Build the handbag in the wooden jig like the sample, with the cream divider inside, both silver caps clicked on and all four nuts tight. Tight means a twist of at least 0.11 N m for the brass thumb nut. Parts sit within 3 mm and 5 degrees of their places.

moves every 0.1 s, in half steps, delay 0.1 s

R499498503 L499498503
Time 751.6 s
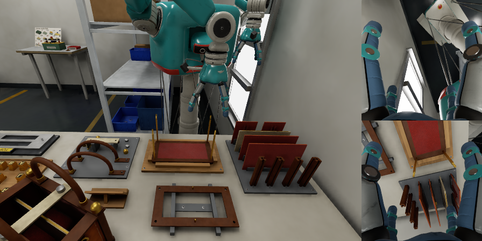C532 R523561371500600500587500550126t500427623i572500623m500572623r428500623e464466381 L574541449500600499413500450126t500573623i573500623m500427623r427500623e597431488

B497500495
B491500483
R497496503 L497496503 B483500466
B475500451
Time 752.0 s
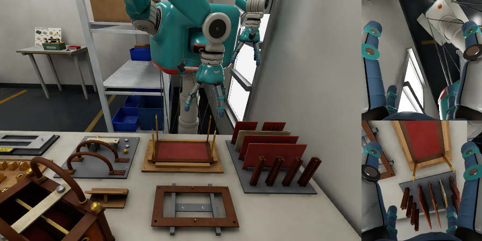C532 R519561373500600500588500547126t500427623i572500623m500572623r428500623e462466383 L572542449500600500412500453126t500573623i573500623m500427623r427500623e596431488

R494494507 B469499439
B466498430
R499498498 L499498498 B466497422
B468497419
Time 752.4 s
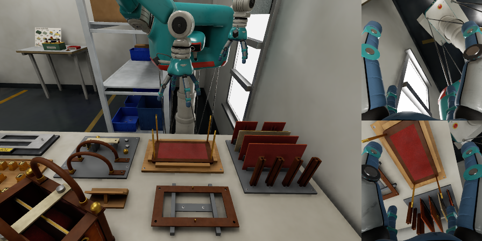C532 R497561388500600500594500535126t500427623i572500623m500572623r428500623e443466404 L560541456500600499406500466126t500573623i573500623m500427623r427500623e590431490

B471496420
B477494430
B485493444
B493492463
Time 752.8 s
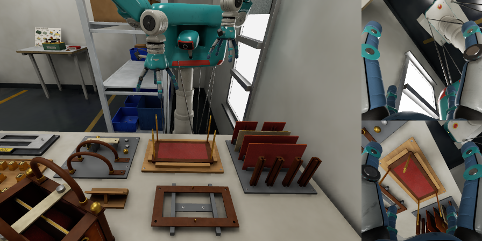C532 R476560402500600500598500520126t500427623i572500623m500572623r428500623e425466427 L549541460500600499402500480126t500573623i573500623m500427623r427500623e584431490

L500500496 B497492479
R504498499 L504500499 B498492484
R504496505 B499491479
B499490473
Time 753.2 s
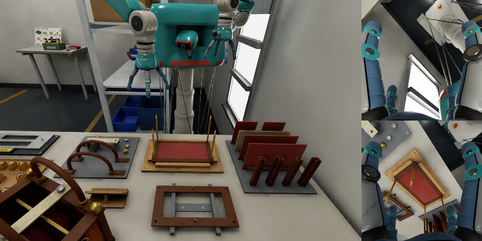C532 R468561404500600500599500513126t500427623i572500623m500572623r428500623e418466436 L545542457500600499401500487126t500573623i573500623m500427623r427500623e581431485

B499489468
B500488460
B501487452
R497498499 B501486448
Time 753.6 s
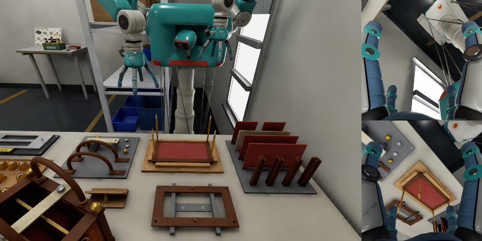C532 R456561409500600500600500501126t500427623i572500623m500572623r428500623e411466445 L539541453500600499400500499126t500573623i573500623m500427623r427500623e578431477

B501484445
B501482440
B502480435
L498498501 B503478430
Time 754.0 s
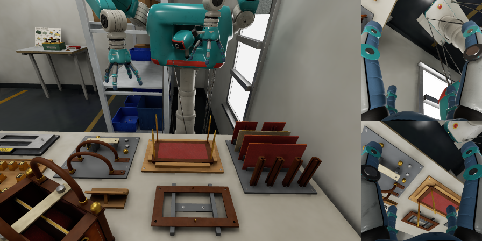C532 R438561420500600500598500483126t500427623i572500623m500572623r428500623e401466463 L528541447500600499402500518126t500573623i573500623m500427623r427500623e571431464

R498498501 B503476430
B504473430
B505471423
R499498503 B507469423
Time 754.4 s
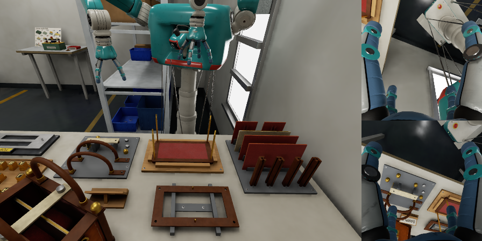C532 R417561441500600500590500457126t500427623i572500623m500572623r428500623e391466495 L510541443499600499410500543126t500573623i573500623m500427623r427500623e555431446

B508467428
B509465433
B509462442
B508460446
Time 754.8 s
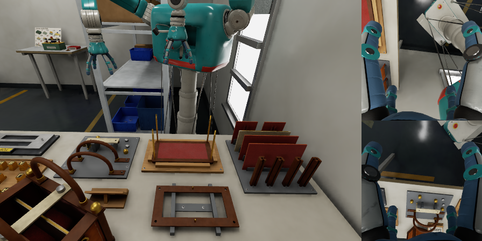C532 R402561462500600500578500437126t500427623i572500623m500572623r428500623e390466517 L493541442499600499423500563126t500573623i573500623m500427623r427500623e540431436

B507458448
R498498501 B506455453
B506453458
L500498500 B505451463
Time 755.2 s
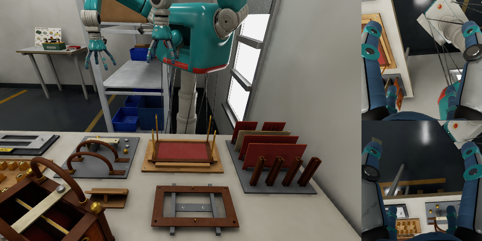C532 R393561483500600500562500422126t500427623i572500623m500572623r428500623e393466540 L478541444499600500438500578126t500573623i573500623m500427623r427500623e521431428

B504450468
B504448475
R502498499 B503446482
B502445489
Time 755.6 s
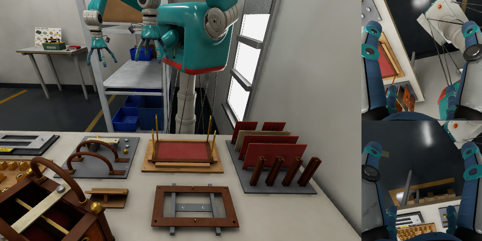C532 R388561498500600500550500413126t500427623i572500623m500572623r428500623e398466555 L467541447499600500450500587126t500573623i573500623m500427623r427500623e507431424

B501444494
B500443503
R502496499 B499442507
B502442507
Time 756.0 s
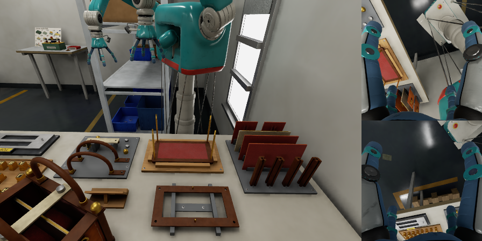C532 R387561501500600500546500411126t500427623i572500623m500572623r428500623e400466560 L463542447499600500454500589126t500573623i573500623m500427623r427500623e501431423

B512442510
L498498501 B526443524
B538444533
R493502492 B547445541
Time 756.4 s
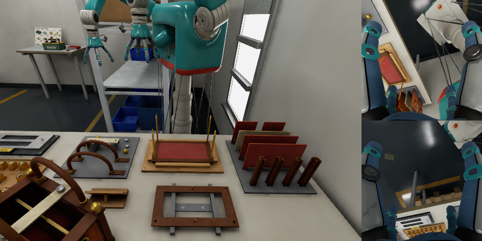C532 R379561500500600500544500410126t500427623i572500623m500572623r428500623e395466559 L455541445499600500456500590126t500573623i573500623m500427623r427500623e493431420

B552447546
L505496502 B553449547
B549451545
B542452543
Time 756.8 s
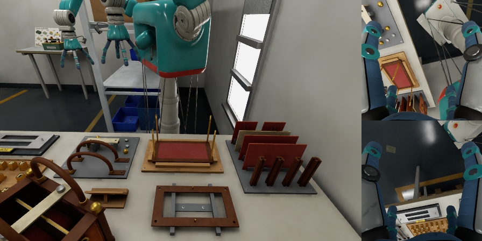C532 R358561482500600500549500413126t500427623i572500623m500572623r428500623e372466544 L436542431499600500451500587126t500573623i573500623m500427623r427500623e477431409

B530453539
B516454534
B505455532
B499455539
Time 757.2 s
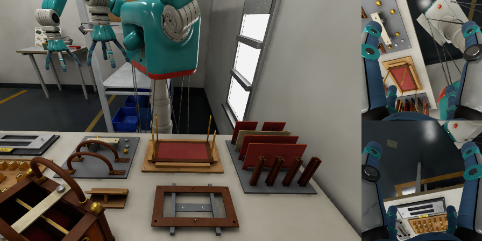C532 R348561473500600500552500415126t500427623i572500623m500572623r428500623e358466533 L428542424500600500448500585126t500573623i573500623m500427623r427500623e467431403

B495457530
B494459523
B494461530
L501498502 B494462541
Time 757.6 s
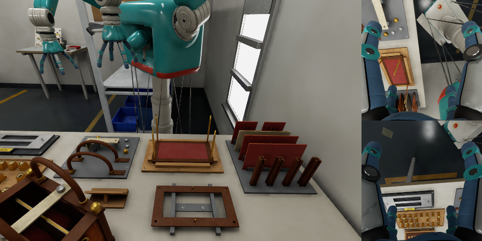C532 R352561456500600500565500424126t500427623i572500623m500572623r428500623e352466518 L439541421499600500435500576126t500573623i573500623m500427623r427500623e480431405

R504496499 B493464548
B492466550
B492469551
R501498502 B493472548
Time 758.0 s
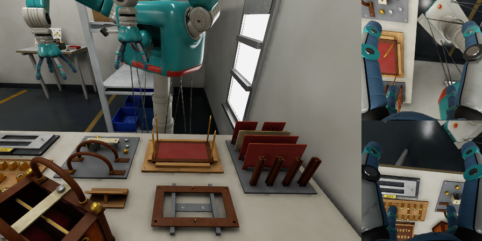C532 R363561436500600500580500440126t500427623i572500623m500572623r428500623e349466497 L455542420499600500420500561126t500573623i573500623m500427623r427500623e497431412

B495474544
B496476543
L500498500 B497477540
B498479529
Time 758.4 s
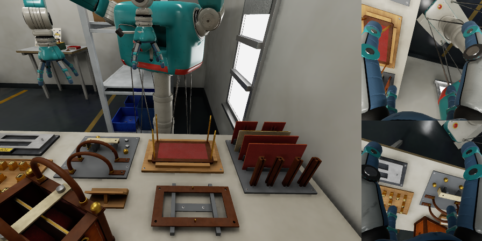C532 R374561422500600500589500454126t500427623i572500623m500572623r428500623e350466479 L467542421499600499411500546126t500573623i573500623m500427623r427500623e511431422

R499498503 B499480518
B501481509
hold
hold
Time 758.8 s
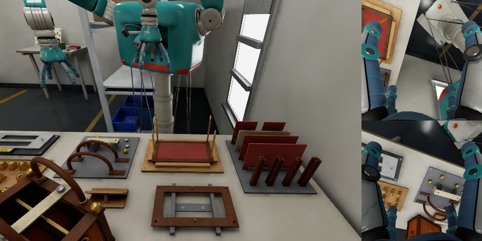C532 R377561419500600500591500458126t500427623i572500623m500572623r428500623e351466473 L471542423500600499409500542126t500573623i573500623m500427623r427500623e515431426

B500500500
R501504502e494514502 L501504502e505512490
R501518504e487538505 L501520504e511532477
R502536499e484558504 L503536501e514550469
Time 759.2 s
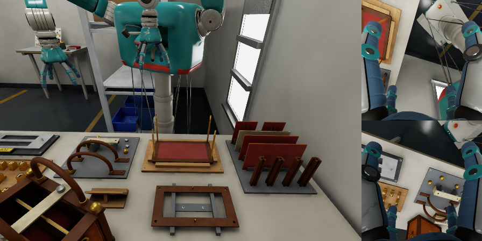C532 R377562420500600500591500458126t500427623i572500623m500572623r428500623e351468474 L471543424499600499410500543126t500573623i573500623m500427623r427500623e516432426

R500548496e484568502 L501546497e512558468
R501550497e484572502 L502550499e507560467
R501544504e482570503 L501546504e508558469
R501538504e481568507 L501538504e512558470
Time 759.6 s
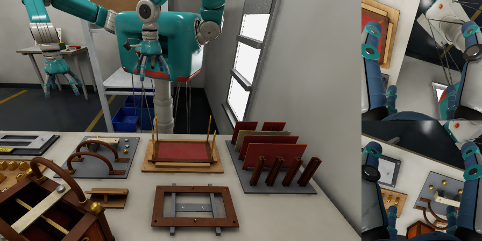C532 R377573419500600500591500458126t500427623i572500623m500572623r428500623e347482474 L471554423500600500409500542126t500573623i573500623m500427623r427500623e518444418

R501526502e482564509 L501526502e522552473
R501510502e483550511 L500512500e517532487
Re489526506 L501500502e506510498
hold
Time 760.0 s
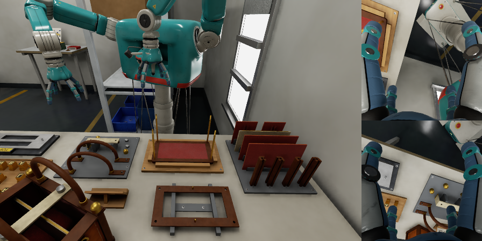C532 R377578418500600500591500458126t500427623i572500623m500572623r428500623e343496476 L471559423500600500409500542126t500573623i573500623m500427623r427500623e522454413

R500498504 L499498503
L500500500
hold
R503498501
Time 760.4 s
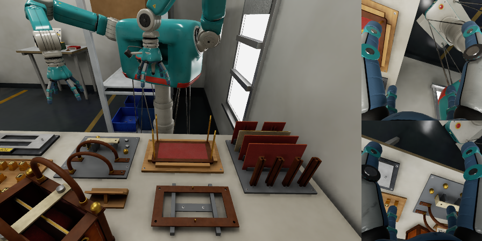C532 R377578419500600500591500458126t500427623i572500623m500572623r428500623e343496476 L470559423500600500409500542126t500573623i573500623m500427623r427500623e521454413

R507498502499498498500
R515498499500494494500
R522496496498490490500
R528494496497488486500e501502497
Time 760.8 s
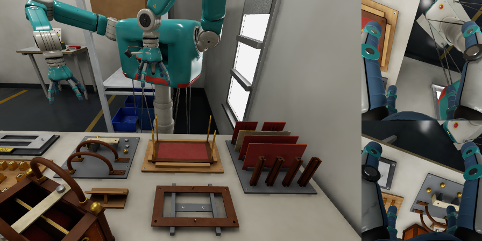C532 R379578418503600500592497461126t500427623i572500623m500572623r428500623e343496476 L471559423500600499409500542126t500573623i573500623m500427623r427500623e521454413

R535494496496486482500e503498497
R542492493494484479500e503498497
R550488490493480475500e502504495
R555484488490478474500e500506496
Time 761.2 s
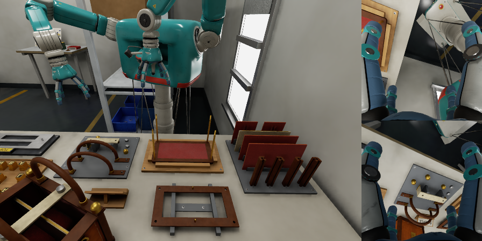C532 R388577417518598497594482472126t500427623i572500623m500572623r428500623e343496475 L471559423500600499409500542126t500573623i573500623m500427623r427500623e521454413

R559480486487478471500e500506496
R562474483484478468500e500506496
R565468480481478467500e500506496
R566464475477478466500e500506496
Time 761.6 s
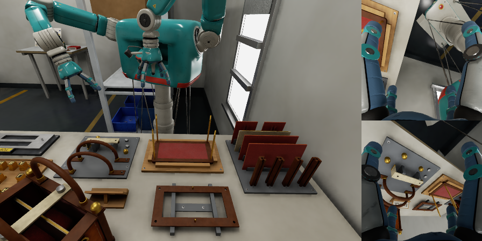C532 R402572413540591492591459492126t500427623i572500623m500572623r428500623e344497474 L471559423500600499409500542126t500573623i573500623m500427623r427500623e522454413

R566458471470478466500e502508493
R565450467466482466500e502508493
R561444464464486466500e502510493
R555440458460488468500e504508492
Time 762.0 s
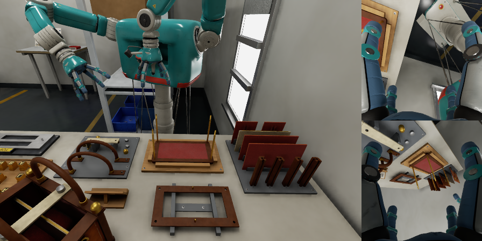C532 R417562405564574480577438517126t500427623i572500623m500572623r428500623e344499472 L471559423500600499409500542126t500573623i573500623m500427623r427500623e521454413

R547438455457492471500e504508492
R539434451454498474500e502508493
R530434448454504479500e502510493
R519436444453510483500e502510493
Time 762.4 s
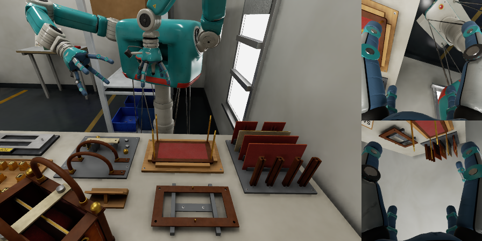C532 R427548394578550462562434541126t500427623i572500623m500572623r428500623e345500471 L471559423499600499409500542126t500573623i573500623m500427623r427500623e522454413

R511440443455514487500e503512490
R500446442457520495500e502510493
R489452442462524501500e502512493
R480462446466526506500
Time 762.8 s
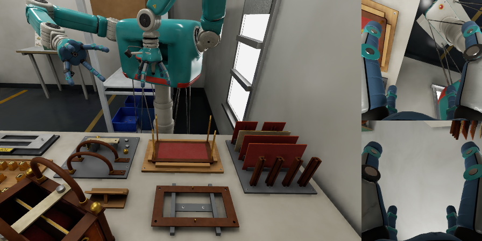C532 R428535380574529440565446553126t500427623i572500623m500572623r428500623e346502468 L471559423500600499409500542126t500573623i573500623m500427623r427500623e521454413

R473474450473530512500e502514493
R468484454479530518500
R460498455485532527500e507508489
R461508465492528531500e502514493
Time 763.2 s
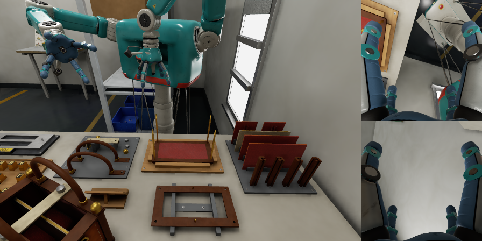C532 R421531368556523421581464547126t500427623i572500623m500572623r428500623e347504467 L471559423500600500409500542126t500573623i573500623m500427623r427500623e522454413

R462520478501524532500e502516493
R465528487509518535500e504512492
R471536496514512537500e504512492
R472540506519508540500e505508492
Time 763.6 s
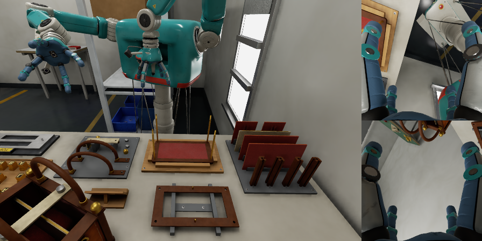C532 R411538364533540415594487531126t500427623i572500623m500572623r428500623e348507464 L471559423500600499409500542126t500573623i573500623m500427623r427500623e522454413

R470540511524506540500e507502491
R465536515530502540500e509498490
R463530522536498540500e508494493
R469526531540492538500e511494489
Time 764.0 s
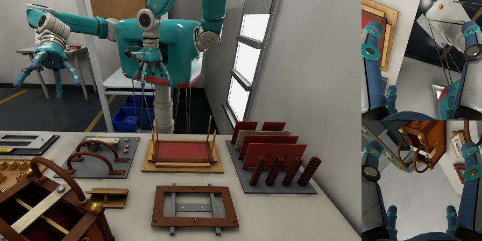C532 R404547366518563424596507528126t500427623i572500623m500572623r428500623e349507463 L471559423500600499409500542126t500573623i573500623m500427623r427500623e522454413

R475522541540486534500e510490492
R484518549543480529500e512488491
R492510554543476524500e513492489
R498504556543472518500
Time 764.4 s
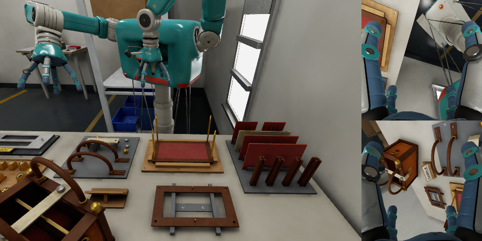C532 R399552378507588454586518547126t500427623i572500623m500572623r428500623e352505461 L471559423500600500409500542126t500573623i573500623m500427623r427500623e522454413

R500498558541468512500
R505494558538466509500
R508490555534468506500
R508484550531470503500
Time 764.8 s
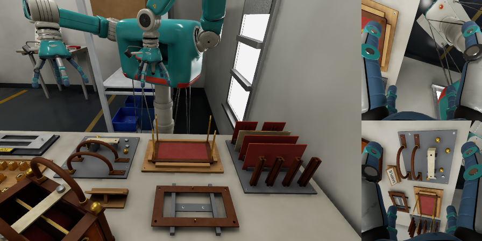C532 R399552390508598480573508568126t500427623i572500623m500572623r428500623e353503460 L471559423500600499409500542126t500573623i573500623m500427623r427500623e521454413

R504476545528472500500
R494466534524482502500
R482460515515496507500
R476458498506510511500
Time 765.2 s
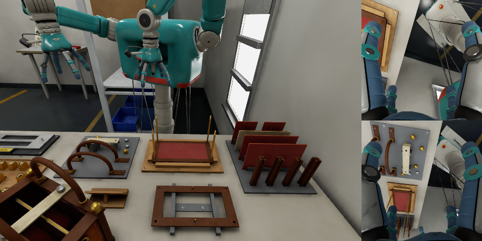C532 R399547398508600501560494579126t500427623i572500623m500572623r428500623e355501458 L471559423500600499409500542126t500573623i573500623m500427623r427500623e521454413

R476462492500518511500
R478470491497518510500e508474504
R485478493498514505500
R492486496497508503500
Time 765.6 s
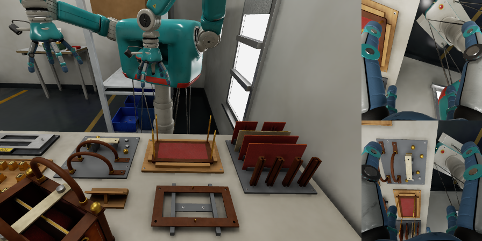C532 R394540397501600501569499572126t500427623i572500623m500572623r428500623e357496458 L471559423500600499409500542126t500573623i573500623m500427623r427500623e521454413

hold
hold
hold
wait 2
R501494504
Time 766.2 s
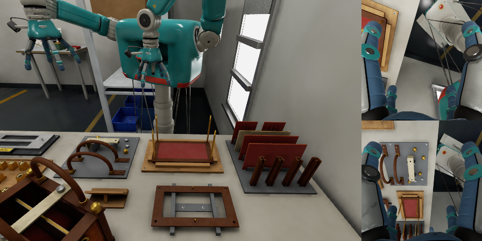C532 R393539396500600500571500570126t500427623i572500623m500572623r428500623e358495459 L471559423500600500409500542126t500573623i573500623m500427623r427500623e521454413

hold
hold
hold
hold
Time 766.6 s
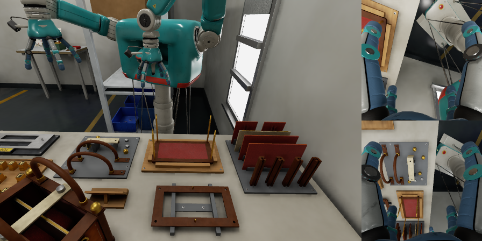C532 R393538396500600500571500570126t500427623i572500623m500572623r428500623e357494459 L471559423500600500409500542126t500573623i573500623m500427623r427500623e521454413

L496498500499504503500
L490498495498508507500
L482496492497512510500
L474496488495518515500
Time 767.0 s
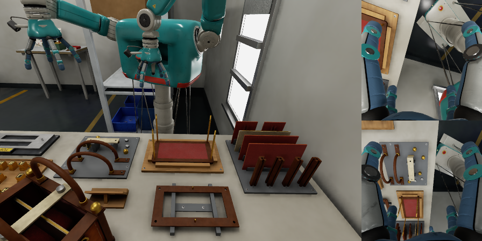C532 R393538397500600500571500570126t500427623i572500623m500572623r428500623e357494459 L469559422497600499411498545126t500573623i573500623m500427623r427500623e522454413

L467494487494524517500
L460492485493528522500
L453490483490534525500
L449486483489540528500
